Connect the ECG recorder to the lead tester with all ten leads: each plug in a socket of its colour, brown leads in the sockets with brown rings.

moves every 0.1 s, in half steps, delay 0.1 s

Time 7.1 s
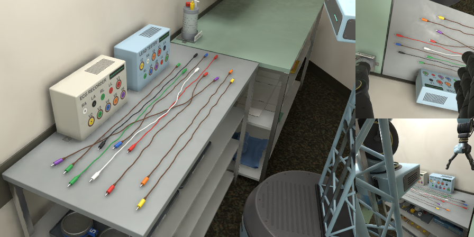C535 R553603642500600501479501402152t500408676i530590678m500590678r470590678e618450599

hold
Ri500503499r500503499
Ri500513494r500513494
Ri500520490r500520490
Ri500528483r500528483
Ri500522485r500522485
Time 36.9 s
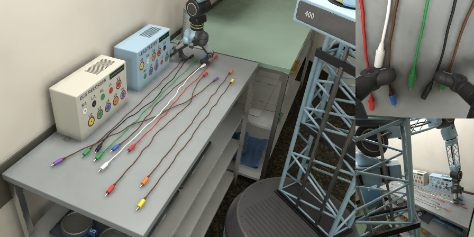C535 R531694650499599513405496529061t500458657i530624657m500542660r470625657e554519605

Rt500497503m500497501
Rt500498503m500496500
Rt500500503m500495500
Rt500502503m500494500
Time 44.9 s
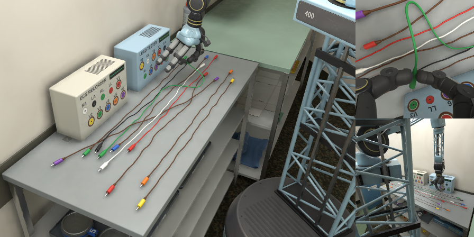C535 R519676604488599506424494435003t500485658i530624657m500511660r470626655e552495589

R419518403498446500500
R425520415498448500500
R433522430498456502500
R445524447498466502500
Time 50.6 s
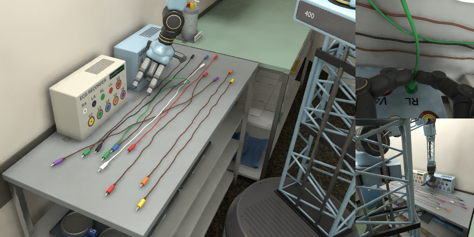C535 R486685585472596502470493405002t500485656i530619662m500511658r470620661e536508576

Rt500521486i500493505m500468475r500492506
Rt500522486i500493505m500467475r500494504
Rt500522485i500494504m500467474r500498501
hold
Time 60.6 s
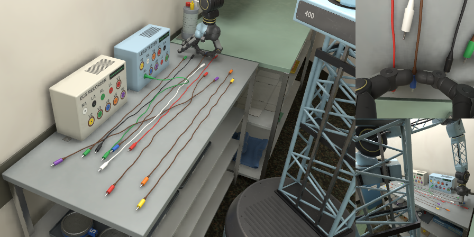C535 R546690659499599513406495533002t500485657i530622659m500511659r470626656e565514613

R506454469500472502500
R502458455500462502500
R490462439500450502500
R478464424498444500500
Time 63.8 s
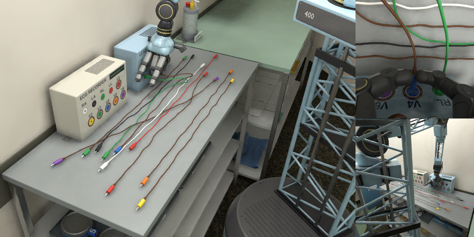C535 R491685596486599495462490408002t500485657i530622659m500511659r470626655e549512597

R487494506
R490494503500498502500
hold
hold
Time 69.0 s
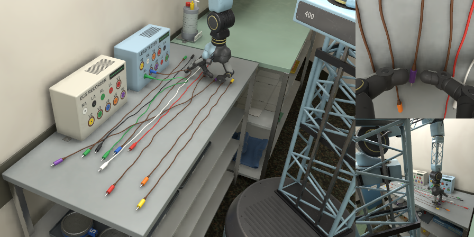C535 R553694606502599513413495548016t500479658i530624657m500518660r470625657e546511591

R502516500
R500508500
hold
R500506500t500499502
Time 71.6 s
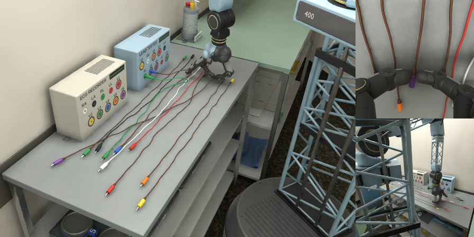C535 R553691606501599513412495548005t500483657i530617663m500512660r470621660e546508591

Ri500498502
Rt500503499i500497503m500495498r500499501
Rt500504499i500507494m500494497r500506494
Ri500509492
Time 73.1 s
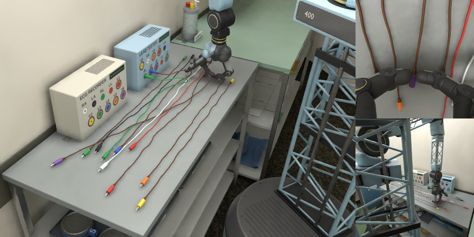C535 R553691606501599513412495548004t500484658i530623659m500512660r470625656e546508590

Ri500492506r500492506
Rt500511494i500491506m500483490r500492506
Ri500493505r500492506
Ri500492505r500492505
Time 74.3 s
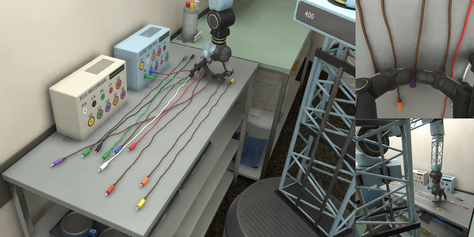C535 R553691606501599513412495548003t500485658i530599675m500511660r470596675e546508590

Ri500517490r500514493
Ri500522487r500522487
Ri500521486r500521487
Ri500517487r500517487
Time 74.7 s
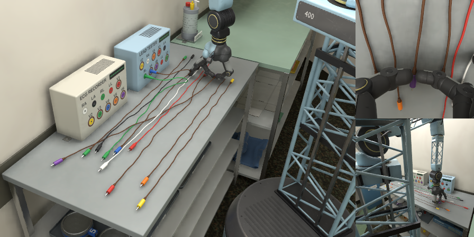C535 R553691606501599513412495548003t500485658i530609668m500511660r470606670e546508590

Rr500512491
hold
Rr500504497
Rr500501499
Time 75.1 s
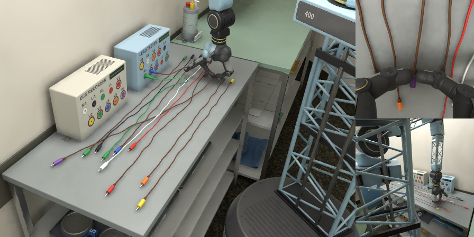C535 R553691606501599513412495548003t500485658i530626656m500511660r470626656e546508590

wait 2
R498484500500490500500
R494468499500480500500
R486462498500468502500
R477468495500458502500
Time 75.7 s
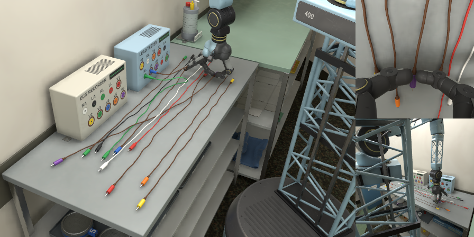C535 R552688606501599513409495542003t500485658i530626655m500511660r470626656e547505589

R464474499500448502500
R449474498500440500500
R439478500500438502500
R430480501500438502500
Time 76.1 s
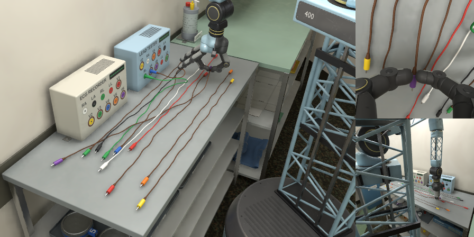C535 R543681605495599512400494502003t500485658i530626655m500511660r470626656e548498586

R423484500498438502500
R415488499499438504500
R413492499499438504500
R415494499499438504500
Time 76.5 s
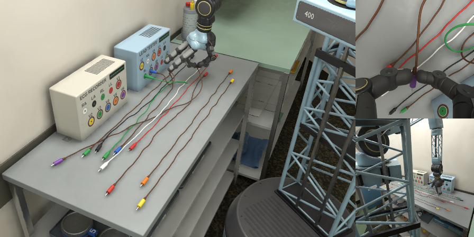C535 R527678605488599508409492459003t500485658i530626655m500511660r470626656e550497587

R423498496496438502500
R433504494496438502500
R447510495499442504500
R457512493499446504500e522530546
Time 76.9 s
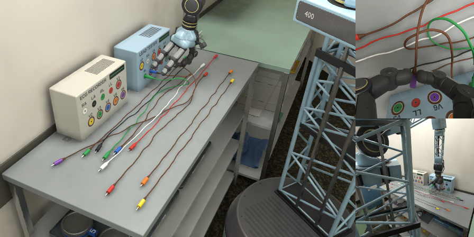C535 R512678604486599501436491424003t500485658i530626655m500511660r470626656e555501596

R469516492498454502500e519534542
R475518497498462502500e517534538
R482522500498474502500
R484522500498484502500
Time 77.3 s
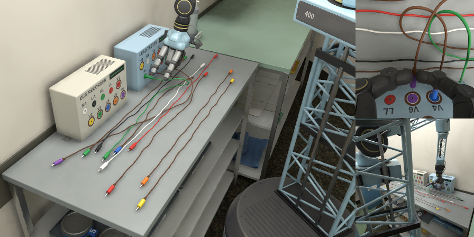C535 R506682603485599495463490408003t500485658i530626655m500511660r470626656e558507603

R492514501
hold
hold
R500500500
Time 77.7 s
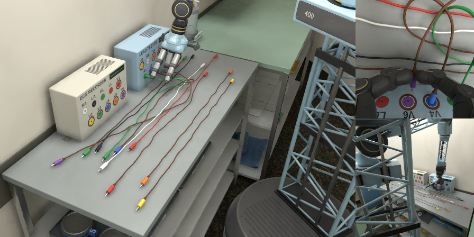C535 R504684603485599494467489406003t500485658i530626655m500511660r470626656e558510605

R496500502
R485498508499506496500
R476496515499510494500
R472498516
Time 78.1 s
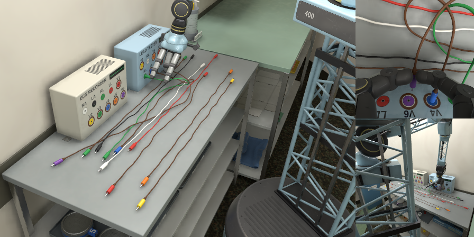C535 R503684604485599494465489407003t500485658i530626655m500511660r470626656e558510605

R475500513
R481500508
R483500508
R483500506500500502500
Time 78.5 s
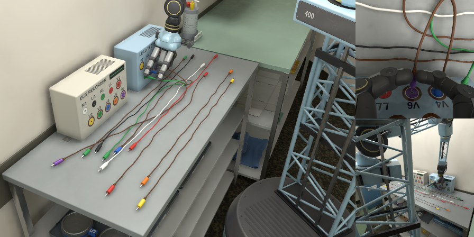C535 R498684607487599494462490408003t500485658i530626655m500511660r470626656e557513605

R483498508
R487496506
R491496505500500502500
hold
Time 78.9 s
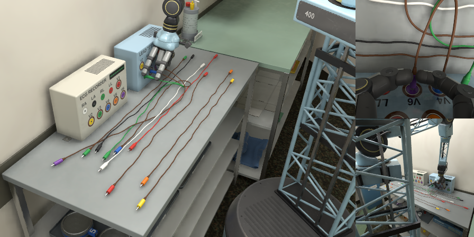C535 R496684607486599495463490408003t500485658i530626655m500511660r470626655e557514606

hold
hold
Rr500501499
hold
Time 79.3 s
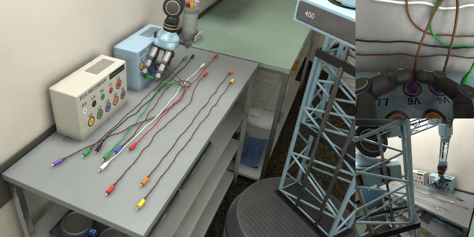C535 R496684607485599495463490408003t500485658i530626655m500511660r470626656e557513606

R487494506500498502500
R481492508503496506500
R477490509503494508500
R473490509r500499501
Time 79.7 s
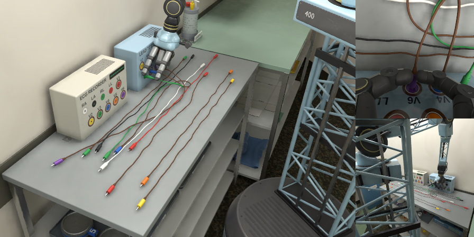C535 R495684608483598496465490407003t500485658i530626655m500511660r470627655e557513606

R475492509501498504500
hold
Rr500499501
hold
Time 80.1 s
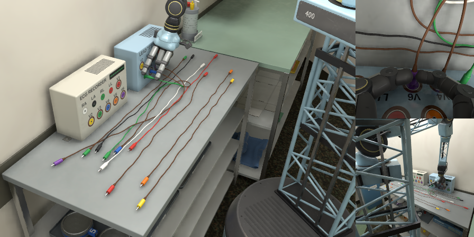C535 R494684608480598496467490406003t500485658i530626655m500511660r470626655e558513606

Rt500511493m500484490
R488492503t500505497m500492496
R496492501t500499500m500499500r500500499
R498492498m500501500r500500499
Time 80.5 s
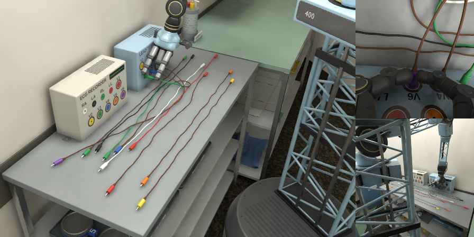C535 R494684608479598497467490406004t500484659i530626655m500511660r470626656e558513606

R500496498r500501499
R502500498500500500500t500499500m500502500r500502499
R506506497503498506500t500498500m500502500r500502499
R509510495503498512500t500495500m500505500r500499501
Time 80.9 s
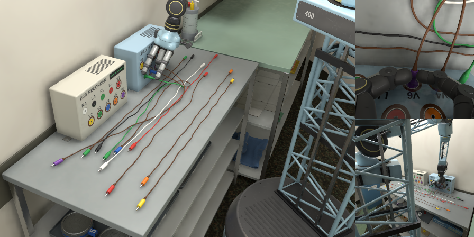C535 R494683608478597497468490406007t500483659i530626655m500513660r470628654e557511604

R513512494504498514500t500496500i500499501r500498502
R512508497503498510500t500498499r500498502
hold
R500500498500500502500i500499501
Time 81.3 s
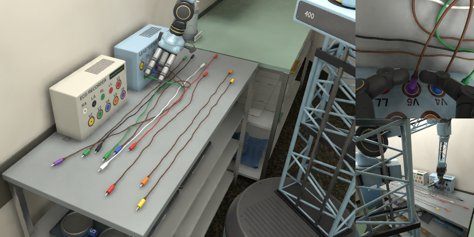C535 R496685607471596499470490405014t500479658i530626656m500517660r470626656e555511603

hold
hold
Rt500501500m500499500
Rt500505500m500496500
Rm500495500
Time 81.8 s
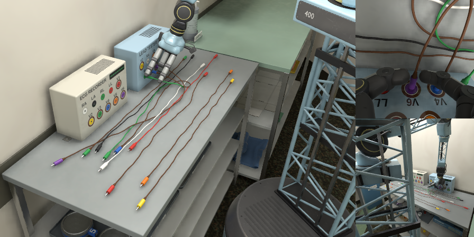C535 R496685607471596499470490405014t500480658i530625657m500517660r470625657e555511603

Rt500505500m500495500
Rt500499500m500495500
Rt500504497i500499501m500492495r500498501
Rt500511493i500495504m500481487r500495504
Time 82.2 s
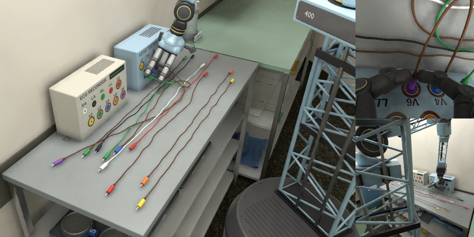C535 R496685607471596499470490405006t500483658i530625657m500512661r470624657e555511603

Rt500519487i500492507m500472478r500493506
Rt500519487i500492506m500471478r500492506
Rt500521487i500492506m500469477r500492506
Rt500521486i500492506m500468475r500492506
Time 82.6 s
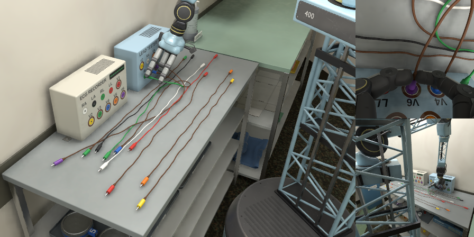C535 R496685607471596499470490405002t500485656i530617664m500510658r470616664e555511603

Ri500492505r500492505
Rt500521486i500492505r500492505
Ri500492505m500468475r500492505
R494496499t500521486i500492505r500492505
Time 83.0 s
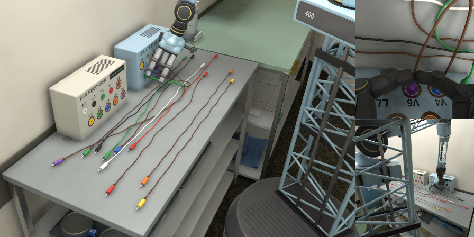C535 R496685607471596499469489405000t500486656i530607670m500510658r470608669e555511603

R490494501t500522486i500492504r500492505
R484494504
R481496506i500496502m500467474r500492504
R477496507i500495502
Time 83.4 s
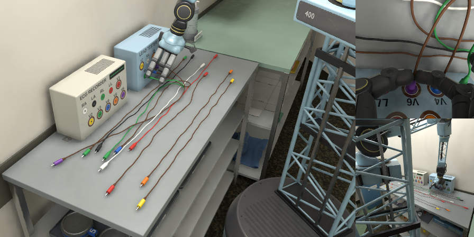C535 R496685607471596498469489405000t500486657i530600674m500510659r470606671e556511604

R477496507
R479496507r500492505
hold
hold
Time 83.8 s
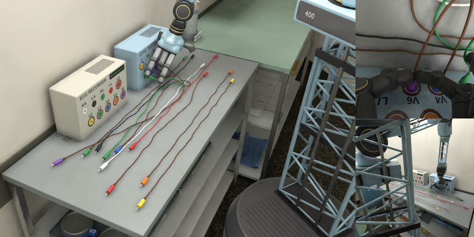C535 R495685608471596498470489405000t500486657i530596676m500509659r470605671e557512604

Rt500523485m500466473r500494503
hold
hold
hold
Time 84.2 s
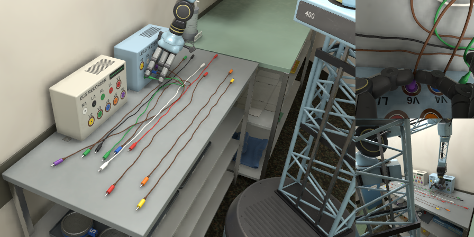C535 R495685608471596498469489405000t500486657i530596676m500509660r470605671e557512604

Rt500523484m500466472r500493504
hold
Rr500494503
R486496504t500520487i500504498m500471477r500497502
